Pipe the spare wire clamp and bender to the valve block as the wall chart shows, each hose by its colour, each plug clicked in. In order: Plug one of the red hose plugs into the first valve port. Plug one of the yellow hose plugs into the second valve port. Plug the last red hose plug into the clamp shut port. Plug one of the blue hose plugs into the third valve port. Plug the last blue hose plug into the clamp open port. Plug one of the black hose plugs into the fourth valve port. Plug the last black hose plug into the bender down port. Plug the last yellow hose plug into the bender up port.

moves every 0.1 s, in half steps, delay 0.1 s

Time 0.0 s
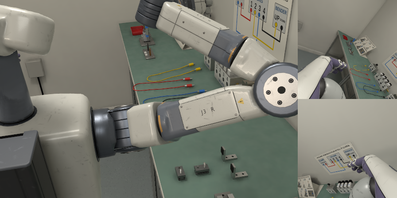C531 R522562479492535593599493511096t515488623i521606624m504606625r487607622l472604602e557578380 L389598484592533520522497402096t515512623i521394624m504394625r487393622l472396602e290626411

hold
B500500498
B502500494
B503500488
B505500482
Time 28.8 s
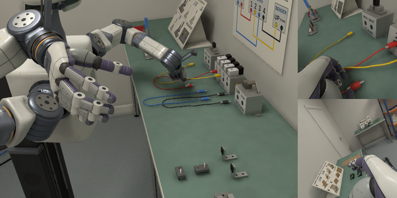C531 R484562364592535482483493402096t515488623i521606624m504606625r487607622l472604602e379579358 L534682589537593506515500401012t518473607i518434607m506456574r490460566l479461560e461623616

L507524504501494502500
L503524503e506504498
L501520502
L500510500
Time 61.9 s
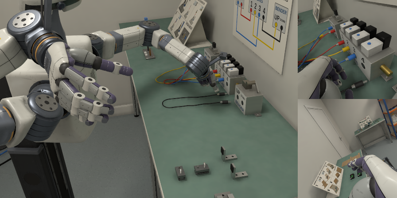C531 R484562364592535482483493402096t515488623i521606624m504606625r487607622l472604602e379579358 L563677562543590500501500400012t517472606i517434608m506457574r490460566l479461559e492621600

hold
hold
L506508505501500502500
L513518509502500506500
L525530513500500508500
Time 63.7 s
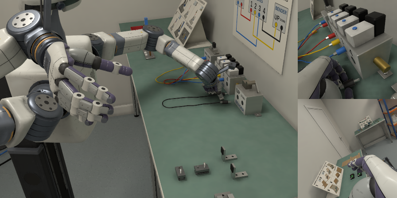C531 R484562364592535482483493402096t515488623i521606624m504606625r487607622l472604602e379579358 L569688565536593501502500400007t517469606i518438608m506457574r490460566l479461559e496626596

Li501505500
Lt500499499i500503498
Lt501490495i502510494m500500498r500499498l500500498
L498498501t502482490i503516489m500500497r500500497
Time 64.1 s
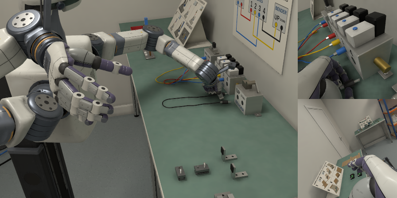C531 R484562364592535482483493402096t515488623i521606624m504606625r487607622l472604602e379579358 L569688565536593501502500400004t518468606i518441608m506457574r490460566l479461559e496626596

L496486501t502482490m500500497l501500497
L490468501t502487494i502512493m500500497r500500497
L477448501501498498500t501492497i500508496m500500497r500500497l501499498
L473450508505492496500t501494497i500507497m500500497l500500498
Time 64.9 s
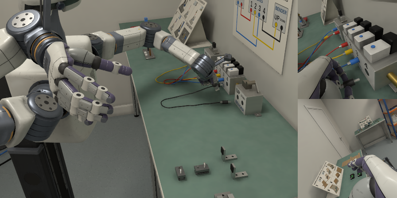C531 R484562364592535482483493402096t515488623i521606624m504606625r487607622l472604602e379578358 L564679569539592510512506401002t518466606i518442607m507456566r490460559l479460554e494622598

Lr500499498l500499498
Lm500499498
hold
Lm500499499r499499499l500499499
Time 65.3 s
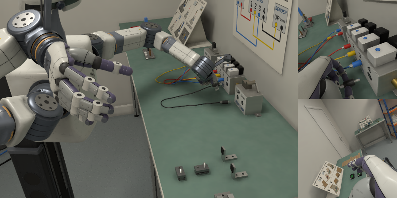C531 R484562364592535482483493402096t515488623i521606624m504606625r487607622l472604602e379578358 L563679571540591513515507401002t518466606i519442607m507456563r490459557l478459551e494623598

L502502499
L513500500499496502500
L523500501499492504500
L530500501499492504500
L530500501501496504500
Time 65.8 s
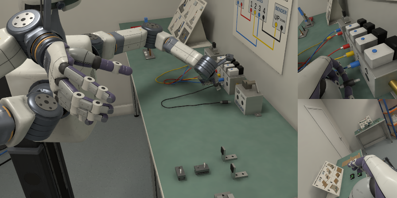C531 R484562364592535482483493402096t515488623i521606624m504606625r487607622l472604602e379578358 L566680571538592513517507402002t518466606i519442607m507455563r490458556l478458551e496623597

L524500503501498502500
L520500502
L515500500t501492496i501509495r500499500
L515498500t501490495i501511494
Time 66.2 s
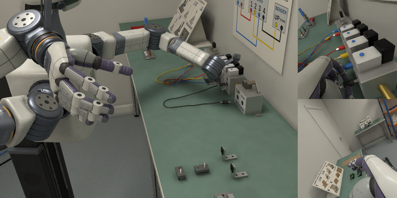C531 R484562364592535482483493402096t515488623i521606624m504606625r487607622l472604602e379578358 L570680571536592514520508402002t518466605i519442607m507455563r490458556l478458551e499624594

L513500500t502488493i502513492
L513500500t503486492i503515491
L515500500t503484491i503516490
L515500502t504483490i504518488
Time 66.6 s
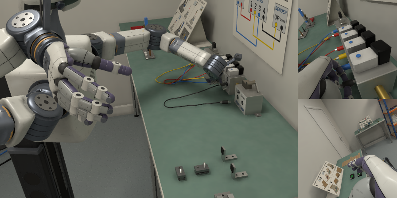C531 R484561364592535482483493402096t515488623i521606624m504606625r487607622l472604602e379578358 L572680571536592515520508402002t517465605i518442607m507455563r490457556l478458551e500624593

L517500501
L516500499
L516500499
L516500499
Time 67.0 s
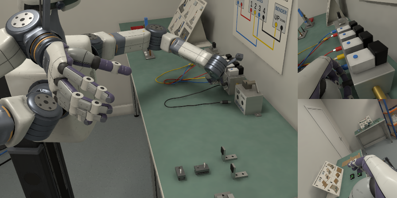C531 R484561364592535482483493402096t515488623i521606624m504606625r487607622l472604602e379578358 L573680572536592515520508402001t517465605i518442607m507455563r490457556l478458551e500624592

L517500501
L519500501
hold
L516500499
L506500500
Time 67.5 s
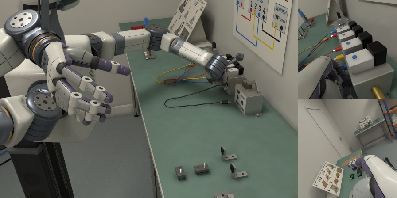C531 R483561364592534482483493402096t515488623i521606624m504606625r487607622l472604602e379578358 L573680572536592515520508402001t516465605i518442607m507455563r490457556l478458551e500624592

L496500499
L496500499
Lt502483489
hold
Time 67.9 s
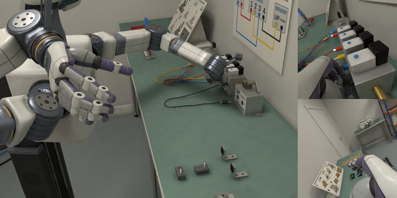C531 R484562364592535482483493402096t515488623i521606624m504606625r487607622l472604602e379578358 L573680572536592514519508402001t518465605i519442607m507455563r490457556l478458551e499624593

Lt502484491i504516490
Lt502488493i503514492r500499499
Lt501494497i502507496
Lt500500499i500501500r500501500
Lt500502500i500498500r500501500
Lt500504501i499497500
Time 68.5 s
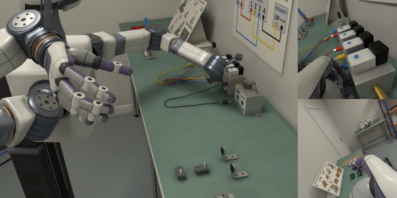C531 R484562364592535482483493402096t515488623i521606624m504606625r487607622l472604602e379578358 L573680572536592514519508402003t518466605i519440608m507455563r490457556l478458551e499624593

Li500498499
Lt500502500
L496494499t500500499i500499500m500500502r500500502l500501501
L491482498t500500499m500501506r500501504l501503503
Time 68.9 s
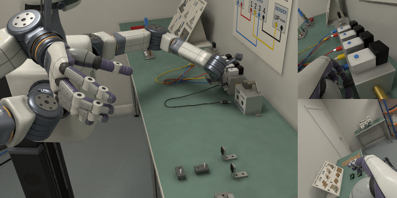C531 R484562364592535482483493402096t515488623i521606624m504606625r487607622l472604602e379578358 L573680572536592514519508402008t518469606i518438607m507455563r490458556l478458551e499624593

L486468488498504501500t500503501i499496501m500502507r500503504l500501504e493484511
L479462471498510499500m500501507r500501506l500501503e495478510
L474470447494520495500m500500506l501501505
L472486427492530494500r500500503l501501504
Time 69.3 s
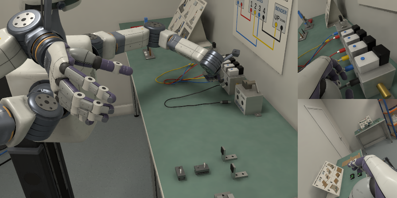C531 R484562364592535482483493402096t515488623i521606624m504606625r487607622l472604602e379579358 L569673567538592511515506401011t518472606i517435608m507457571r490460562l478460555e498621594

L474504416492532494500r500500502l501500504
L476518413493526496500r500500502l500500502
L482522426495516497500r500500502
L486520448498510499500e517506480
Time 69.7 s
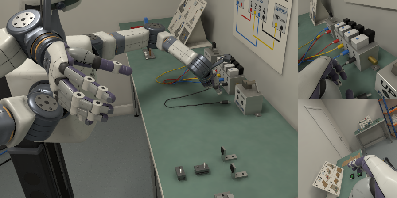C531 R484562364592535482483493402096t515488623i521606624m504606625r487607622l472604602e379579358 L564675550542591498495501400012t518472607i517434608m507457574r490460565l479461559e498622594

L493514471e511502488
hold
hold
hold
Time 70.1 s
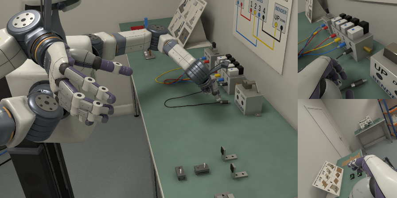C531 R484562364592535482483493402096t515488623i521606624m504606625r487607622l472604602e379579358 L562677545542591497492500400012t518472607i517434608m507457574r490460566l478461559e501624591

L500500500
hold
L505508503501500502500
L514516506499500504500
L524530511500498508500
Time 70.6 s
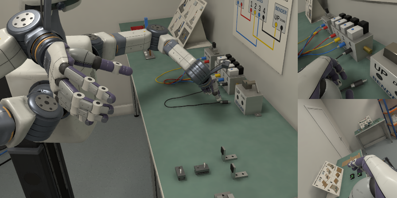C531 R484562364592535482483493402096t515488623i521606624m504606625r487607622l472604602e379579358 L564678545541591497492500400012t518472607i517434608m507457574r490460566l478461559e501624591

L532538515501498510500
L526538511500498508500
L514532506
L505526503
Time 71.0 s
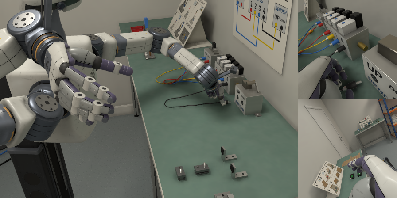C531 R484562364592535482483493402096t515488623i521606624m504606625r487607622l472604602e379579358 L568685547536593497494500400012t518472607i517434608m507457574r490460566l478461559e502626589

L501520502500500500500
L500512500
hold
Lt500495500i501505500
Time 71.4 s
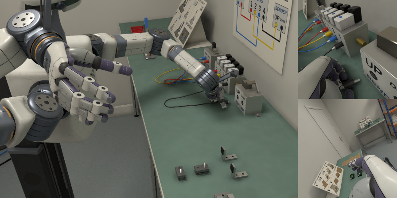C531 R484562364592535482483493402096t515488623i521606624m504606625r487607622l472604602e379579358 L569688548536593497494500400012t518472606i517434608m507457574r490460566l478461559e502628588

hold
Li501505500
Li500505500
Li500505500
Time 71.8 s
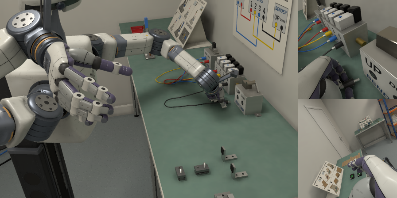C531 R484562364592535482483493402096t515488623i521606624m504606625r487607622l472604602e379579358 L569688547536593497493500400005t518468606i518440608m507457574r490460566l478461559e503628588

Lt499498500i500505500
Lt500498498i501503498
Lt501489494i502510493m500500498r500500498l501499498
L500498500t502481489i504517488m500500497r500500497
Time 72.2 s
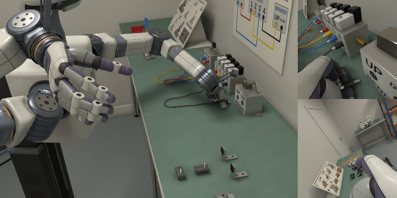C531 R484562364592535482483493402096t515488623i521606624m504606625r487607622l472604602e379579358 L569688548536593497494500400004t518468606i518442608m507457574r490460566l478461559e502628588

L498488501m500500497l501500497
L495470497500498500500t502486493i503514493m500500497r500500497l501500497
L493454490499496498500t501491496i502510496m500500497r500500497e506478498
L495452470501490496500t501492497i502509496m500500497r500500497l500500498
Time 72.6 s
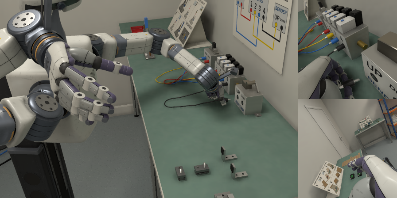C531 R484562364592535482483493402096t515488623i521606624m504606625r487607622l472604602e379579358 L568685547536593498494500400001t518466605i518442607m507456570r490460562l479461556e502627589

L503468443502480493500m500500497r500500497l500500498
L508488424500476494500t501491495i502511494m500500497l500500498
L512500423500478494500t501492496i501510495m500500497r500499497l500499498
L509504439501482496500m500500497l500499498
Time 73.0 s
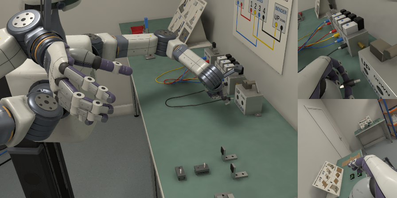C531 R484562364592535482483493402096t515488623i521606624m504606625r487607622l472604602e379578358 L569679534540591504509500400002t518466606i521442608m507456565r490460558l479460553e511628576

L505506461501488496500m500499498e522506456
L502502480
L502500491m500499499r499499499l500499499
hold
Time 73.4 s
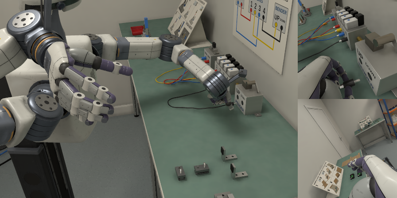C531 R484562364592535482483493402096t515488623i521606624m504606625r487607622l472604602e379579358 L570680528542591506515500401002t518466606i519442608m507455563r490459557l478459551e514628570

hold
Lr500498499
hold
L507500502499496502500
L515500502500492506500
L523500501500490508500
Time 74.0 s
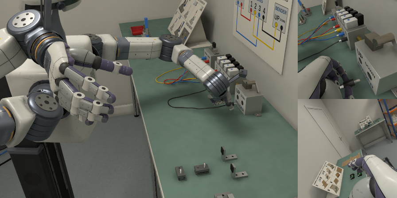C531 R484562364592535482483493402096t515488623i521606624m504606625r487607622l472604602e379579358 L571680529541591506516500401002t518466606i519442608m507455563r490457556l478458551e514628569

L527500500498490509500
L528498502499492504500
L523498501
L518500503500500500500
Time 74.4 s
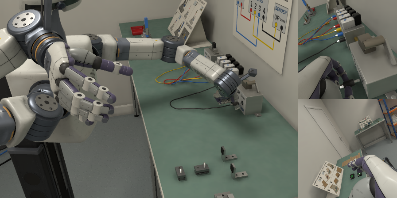C531 R484562364592535482483493402096t515488623i521606624m504606625r487607622l472604602e379579358 L576680529536593509522500403002t518466606i519442608m507455563r490457556l478458551e516628564

L513500502t501491495i501511493
L513498500t502489494i502513492
L513500500t502486493i503515491
L513500500t503484492i504517489
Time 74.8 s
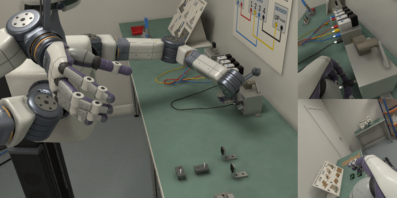C531 R484562364592535482483493402096t515488623i521606624m504606625r487607622l472604602e379579358 L578680529536593508522500402002t518466605i518442608m507455563r490457556l478458551e516628564

L515500500t503483491i503519488
L515500500t504481489i504520486
L515500502
L517500501
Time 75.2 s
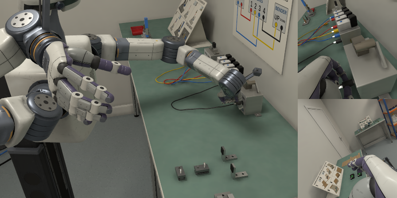C531 R484561364592534482483493402096t515488623i521606624m504606625r487607622l472604602e379579358 L578680529536593509522500403001t517465605i518442607m507455563r490457556l478458551e517628563

L519500501
L517500501
L517498501
hold
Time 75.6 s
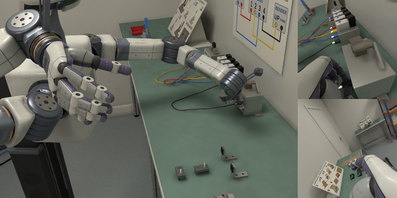C531 R483561364592534482483493402096t515488623i521606624m504606625r487607622l472604602e379579358 L580680529536593509522500403001t516465605i518442607m507455563r490457556l478458551e517628562

L519500501
hold
L516498499
L506498500
L496498499e500492506
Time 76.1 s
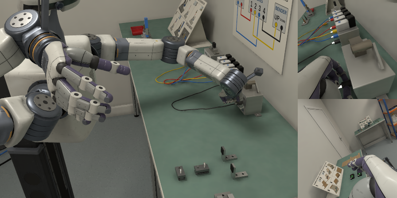C531 R483561364592534482483493402096t515488623i521606624m504606625r487607622l472604602e379579358 L580680529536593509522500403001t516465605i518442607m507455563r490457556l478458551e517628563

L496500499
L498498499t503481488i504520487
L498498499
hold
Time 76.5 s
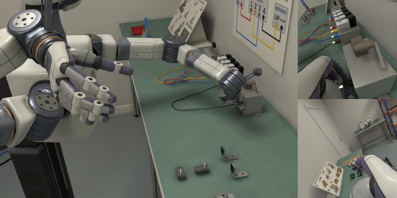C531 R484562364592535482483493402096t515488623i521606624m504606625r487607622l472604602e379579358 L579680529536593508522500402001t518465605i518442607m507455563r490457556l478458551e517627563

hold
Lt501490495i502511494
Lt499500500i500501500
Lt500502500i499498500
Lt500505501i499497499
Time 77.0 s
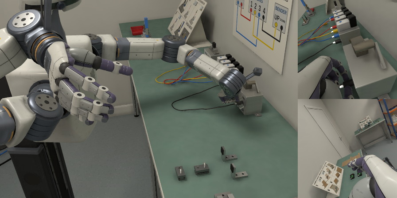C531 R484562364592535482483493402096t515488623i521606624m504606625r487607622l472604602e379579358 L579680529536593508522500402004t517466606i519440609m507455563r490457556l478458551e517627563

Lt500504499i499498499
hold
Lt500500499
Lt500499500
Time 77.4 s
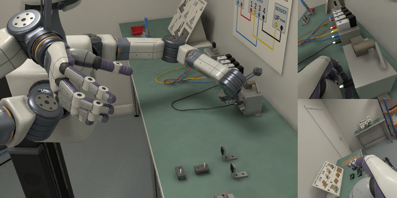C531 R484562364592535482483493402096t515488623i521606624m504606625r487607622l472604602e379579358 L579680529536593508522500402008t517470605i518438608m507455563r490457556l478458551e517627563

L498494501
L494484500
L485470511t500503500i500496500m500501505r500501502l500501501
L474462531500498500500t500503501m500502507r500502506l501502505e489464541
L466466560i499496500m500502508r500502505l500501504e479458563
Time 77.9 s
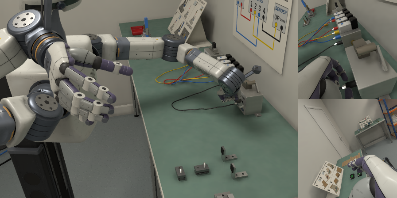C531 R484562364592535482483493402096t515488623i521606624m504606625r487607622l472604602e379579358 L577676531536593508522500402009t517471605i518436608m507456565r490458557l478459551e516624568

L465482586501496498500m500500506r500503504l500501503e464474580
L464498603m499499504r500501505l500500502e453492585
L468502608499496498500e445494586
L467500606499496498500m500500502l501500502e441492581
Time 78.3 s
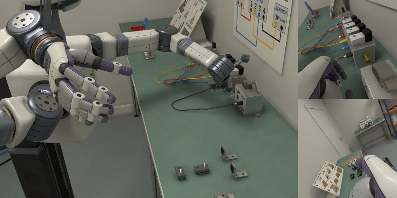C531 R484562364592535482483493402096t515488623i521606624m504606625r487607622l472604602e379579358 L571672546537592510524501403012t517472606i517434608m506457573r490461562l478460556e510620580

L466500607m500500501r500500502e437490576
L465500605502498499500r500500501l500500502e432488573
L466500607501496498500l500500502
L467500606
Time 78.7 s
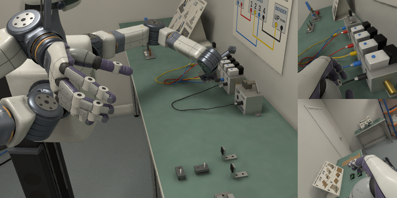C531 R484562364592535482483493402096t515488623i521606624m504606625r487607622l472604602e379579358 L563672570538592511526500403012t517472606i517433608m506457574r490460566l478460558e493618600

L467500606501496498500
L467500604
L467500604501496498500
L466500607
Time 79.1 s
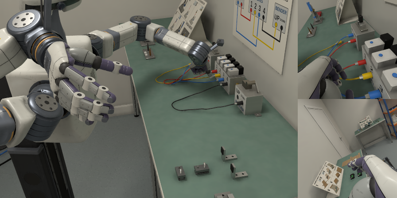C531 R484562364592535482483493402096t515488623i521606624m504606625r487607622l472604602e379579358 L557672590539591512528500404012t517472606i517433608m506457574r490460566l478460559e481617608

L467500606501496498500
L467500604501496498500
L467500604501496498500
L466500607501496498500
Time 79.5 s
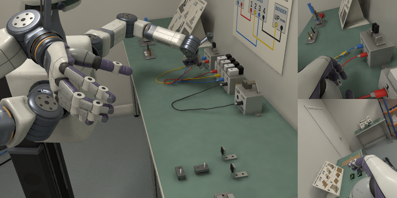C531 R484562364592535482483493402096t515488623i521606624m504606625r487607622l472604602e379579358 L551672611540591513531500405012t517472606i517433608m506457574r490460566l478460559e466615616

L466502607501496498500
L468508600501496498500
L471518590501494496500
L476520572
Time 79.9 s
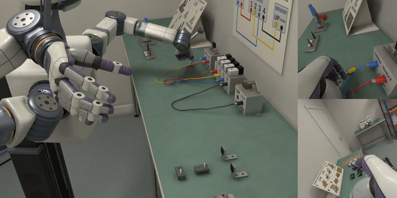C531 R484562364592535482483493402096t515488623i521606624m504606625r487607622l472604602e379579358 L544673633541590515533500406012t517472606i517433608m506457574r490460566l478460559e454612619

L484518549501496498500
L491512526
hold
L499500502
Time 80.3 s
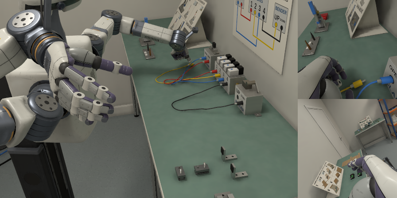C531 R484562364592535482483493402096t515488623i521606624m504606625r487607622l472604602e379579358 L540677645543589517536500407012t517472606i517433608m506457574r490460566l478460559e450611620

hold
hold
L506508505499498502500
L511518509495496506500
L518530518495494512500
